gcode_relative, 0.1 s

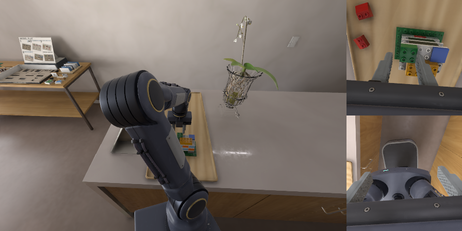R 368 -78 444, 0 0 -100, 0 -100 0, 110. L 125 504 139, -1 0 -100, 96 -28 -1, 38. Base. Head 76 44. Camera -9 80 680, 17 70 -70, 97 -24 0

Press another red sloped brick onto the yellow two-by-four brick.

T2 G91 G1 X-15.2 Y13.8 Z-2.5 A0.0 B-0.4 C2.6 S41.4
